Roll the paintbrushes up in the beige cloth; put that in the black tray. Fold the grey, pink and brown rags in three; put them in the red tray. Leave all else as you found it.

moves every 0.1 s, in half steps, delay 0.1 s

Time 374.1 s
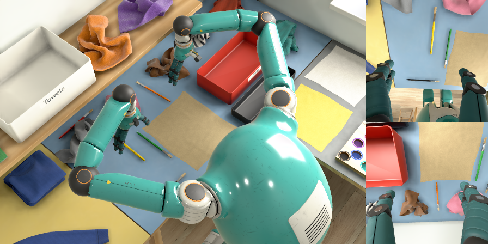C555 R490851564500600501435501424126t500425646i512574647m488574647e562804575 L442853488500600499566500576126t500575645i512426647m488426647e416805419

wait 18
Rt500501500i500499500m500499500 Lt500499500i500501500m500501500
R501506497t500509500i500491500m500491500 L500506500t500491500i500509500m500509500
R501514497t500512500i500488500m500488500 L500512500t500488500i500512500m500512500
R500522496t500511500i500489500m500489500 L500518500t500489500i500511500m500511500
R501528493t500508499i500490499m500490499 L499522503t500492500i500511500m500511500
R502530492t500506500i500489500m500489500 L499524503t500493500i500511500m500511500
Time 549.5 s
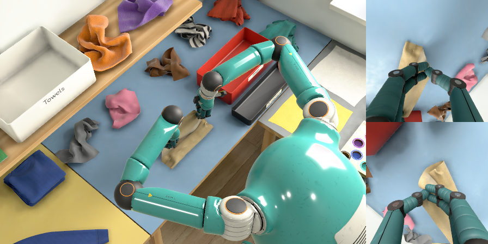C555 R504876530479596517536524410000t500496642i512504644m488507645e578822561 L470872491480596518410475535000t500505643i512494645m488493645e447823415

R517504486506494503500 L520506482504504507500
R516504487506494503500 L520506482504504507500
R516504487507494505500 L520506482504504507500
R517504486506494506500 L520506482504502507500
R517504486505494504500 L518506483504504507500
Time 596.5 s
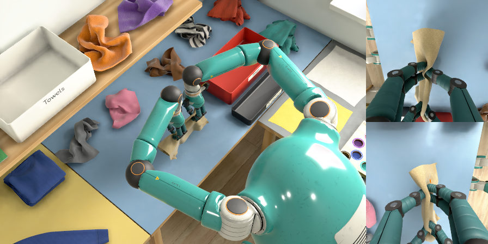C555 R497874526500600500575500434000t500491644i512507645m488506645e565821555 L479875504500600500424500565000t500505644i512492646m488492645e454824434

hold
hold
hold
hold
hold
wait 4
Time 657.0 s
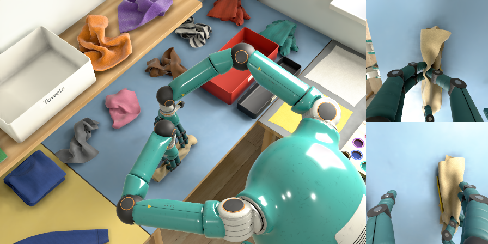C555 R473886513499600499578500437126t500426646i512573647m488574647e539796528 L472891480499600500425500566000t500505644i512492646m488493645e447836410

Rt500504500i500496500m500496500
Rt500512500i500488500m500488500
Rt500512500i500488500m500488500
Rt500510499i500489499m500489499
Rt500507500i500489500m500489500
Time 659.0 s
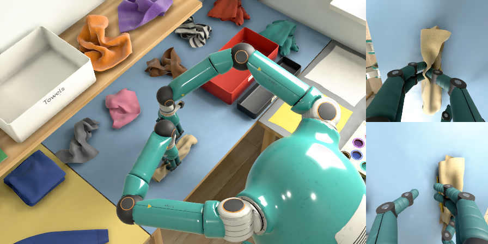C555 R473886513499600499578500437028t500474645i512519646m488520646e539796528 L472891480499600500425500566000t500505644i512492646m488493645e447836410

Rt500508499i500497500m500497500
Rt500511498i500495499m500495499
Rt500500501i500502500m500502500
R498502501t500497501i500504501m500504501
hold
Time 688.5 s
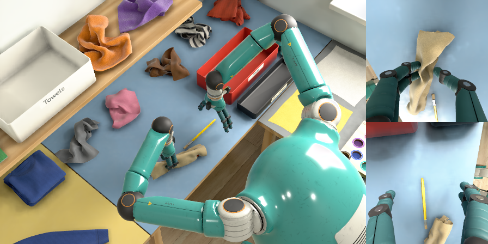C555 R518889532500600501573500432126t500425646i512574647m488574647e576788552 L470892483500600500443500582025t500522645i512479647m488479647e448836412

Lt500503500i500497500m500497500
hold
L498498501i500497500
hold
L500500500t500502500i500498500m500498500
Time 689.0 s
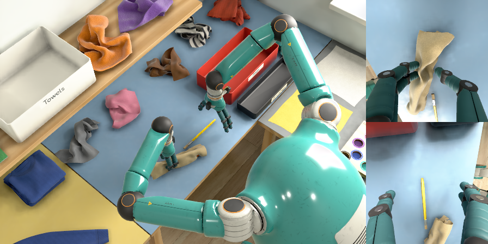C555 R518889532500600501573500432126t500425646i512574647m488574647e576788552 L470891483500600500443500582032t500525645i512476647m488476647e448836412

hold
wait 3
L497490499t500502500i500497500m500498500
L495480498500502500500t500504500i500495500m500496500
L491470496502504499500t500506500i500494500m500494500
L489468492501504497500t500504500i500497500m500496500
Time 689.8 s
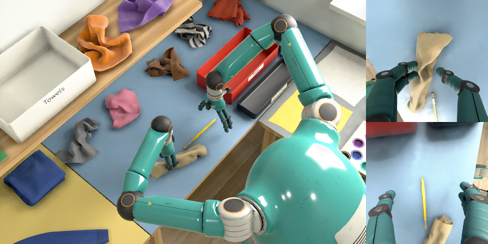C555 R518889532500600501573500432126t500425646i512574647m488574647e576788552 L469889483500600500443500582040t500529645i512472647m488472647e447834411

L482474487501504497500t500506500i500494500m500494500
L473484485504504498500t500504500i500496500m500496500
L469494481506504494500t500506500i500493500m500494500
L463502479508502493500t500504500i500496500m500496500
L461504478508502493500t500506500i500494500m500494500
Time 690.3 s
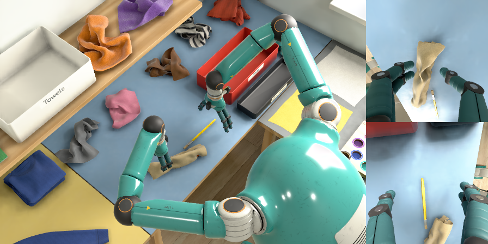C555 R518889532500600501573500432126t500425646i512574647m488574647e576788552 L463884479504600504446499584055t500537645i512464647m488465647e446832403

L460506476506504494500t500504500i500497500m500496500
L460506476507504496500t500506500i500494500m500494500
L462506477509502495500t500503500i500496500m500496500
L462504477508502493500t500506500i500494500m500494500
L461504478508502493500t500503500m500496500
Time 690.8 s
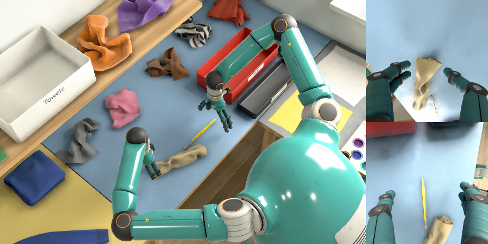C555 R518889532500600501573500432126t500425646i512574647m488574647e576788552 L452885473509599511448495585068t500543645i512458647m488458647e445832392

L461506478506502494500t500506500i500494500m500494500
L462506477506502494500t500504500i500496500m500496500
L462504475508502493500t500506500i500494500m500494500
L462504477508502493500i500496500m500496500
L470504482507502496500t500504500i500495500m500495500
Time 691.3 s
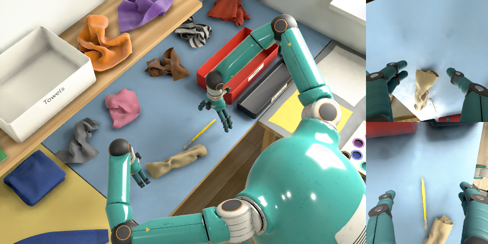C555 R518889532500600501573500432126t500425646i512574647m488574647e576788552 L442887467515597517450493586083t500551645i512450647m488451647e446832383

L477504487504502498500t500503500
hold
L496500497
hold
hold
hold
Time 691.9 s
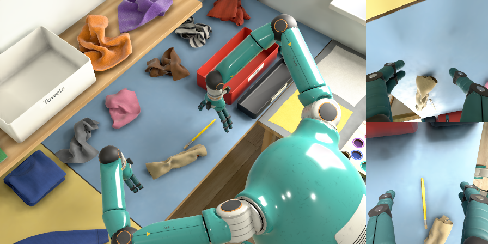C555 R518889532500600501573500432126t500425646i512574647m488574647e576788552 L438887465517597519450492586090t500554645i512447647m488447647e446832381

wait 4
L504500503503500494500t500503500i500497500m500497500
L507498505505502488500t500511500i500489500m500489500
L509496509505502484500t500520500i500482500m500482500
L512496509506504478500t500514501i500488500m500487500
L514496508507504476500i500490499m500490499
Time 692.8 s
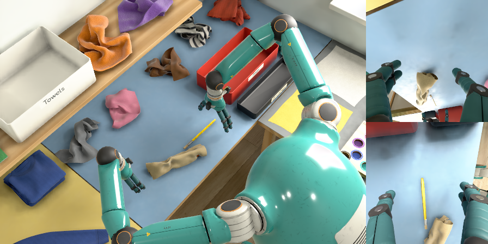C555 R518889532500600501573500432126t500425646i512574647m488574647e576788552 L440886466526594522451493587119t500569646i512433647m488433647e446834382

L514496508507504476500t500504499
L515494510507504476500t500503499m500497500
L514496508507504476500
L515502510509502475500
L516506512509502475500
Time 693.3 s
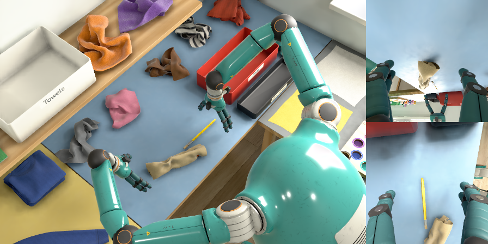C555 R518889532500600501573500432126t500425646i512574647m488574647e576788552 L444885469548583527453498588126t500575645i512426646m488426647e447839385

L517510514510502476500
L519512515511502478500
L519514515513500477500
L518514515513500477500
L518516515513502477500
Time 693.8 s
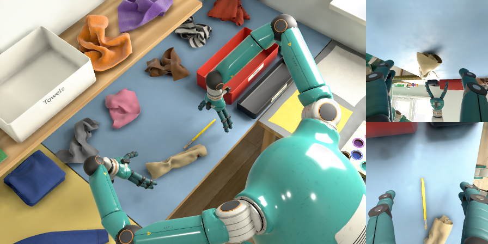C555 R518889532500600501573500432126t500425646i512574647m488574647e576788552 L450887473565568534454500589126t500575645i512426646m488426647e448847388

L518514515511502478500
L516512512508500482500
L511508508507500487500
L505504504505500493500
hold
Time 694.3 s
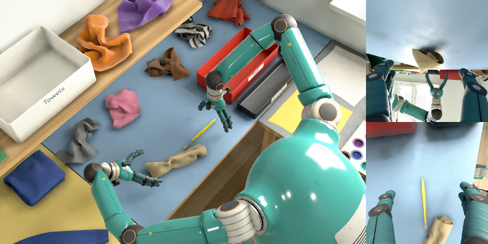C555 R518889532500600501573500432126t500425646i512574647m488574647e576788552 L454890476575553539454500589126t500575645i512426646m488426647e450853391

L500500500
hold
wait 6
B503504500
B508511500
B513519500
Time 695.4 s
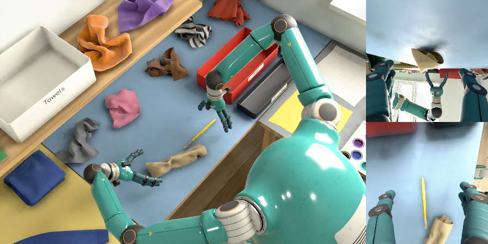C555 R516889532500600501573501432126t500425646i512574647m488574647e573788552 L452890476575553539454499589126t500575645i512426646m488426647e447853391

B518525500
B521529501
B522532501
B522531500
B520528500
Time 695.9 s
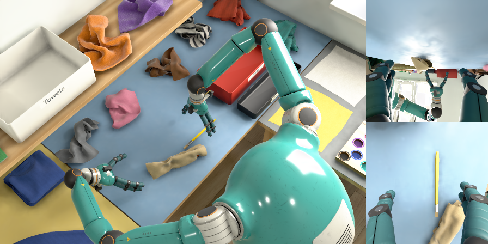C555 R497889527500600501574500432126t500425646i512574647m488574647e555788547 L433890471576552539454499589126t500575645i512426646m488426647e429853386

B517523500
B512516500
B506508500
hold
hold
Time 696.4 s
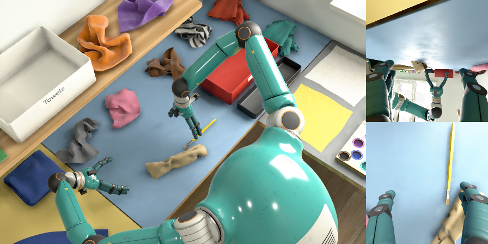C555 R488889525500600501574500432126t500425646i512574647m488574647e545788545 L423890469576552539454500589126t500575645i512426646m488426647e420853384

hold
hold
hold
hold
hold
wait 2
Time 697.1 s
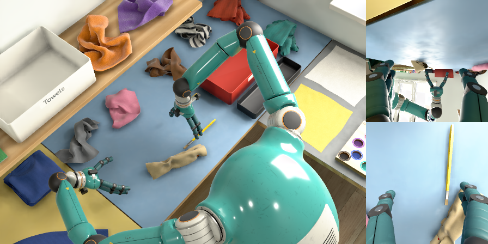C555 R488889525500600501574500432126t500425646i512574647m488574647e546788545 L424890469576552539454499589126t500575645i512426646m488426647e420853384

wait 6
Ri500499500m500499500 Lt500499500i500501500m500501500
R501498497500502500500t500509500i500491500m500491500 L505496502497500504500t500490500i500510500m500509500
R503496494t500512500i500488500m500488500 L513494502497500506500t500487500i500513500m500512500
R506492490500504500500t500511499i500489499m500489499 L521488505495500512500t500489500i500512500m500511500
R509490488500506500500t500508499i500490499m500490499 L525486504493500515500t500492500i500511500m500510499
R508490486500508500500t500506500i500489500m500489500 L528484505491500516500t500494500i500512500m500510500
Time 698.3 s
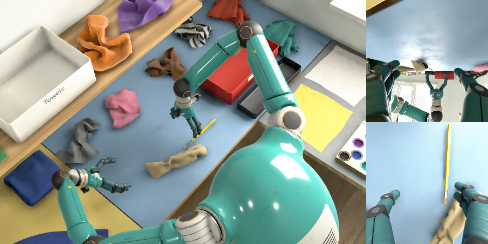C555 R489887523500600501571501430103t500439646i512559647m488559647e546787545 L428888470571560537454499589103t500561646i512442647m488441647e419850381

R508490486500508500500t500506500i500488500m500488500 L528486505491500516500t500494500i500512500m500511500
R508490486500506500500t500506500i500487500m500487500 L528484505491500516500t500494500i500512500m500511500
R508490486500506500500t500507500i500488500m500488500 L528484505491500516500t500493500i500512500m500511500
R508490486499506498500t500508500i500488500m500488500 L528484505491500516500t500492500i500512500m500511500
R508490486499506498500t500509500i500488500m500488500 L528484505493500515500t500492500i500512500m500512500
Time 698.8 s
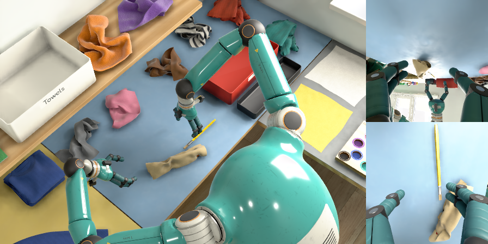C555 R491885520500600501567501426078t500447646i512543647m488543647e548784544 L434885471562572532454500589078t500552646i512458647m488456647e418844380

R508488486500508500500t500509500i500490500m500489500 L528486505493500515500t500491500i500505500m500512500
R508488486500508500500t500509500i500495500m500495500e512500505 L528484505491500516500t500491500i500505500m500505500
R508490486498506501500t500509500i500496500m500496500e510506506 L529484507491500516500t500491500i500504500m500505500
R508492486498506501500t500511500i500498500m500498500e509504504 L529486507491500516500t500489500
R506492485500506500500t500502500i500497500m500497500e503500501 L529488507493500515500t500498499i500503499m500505499
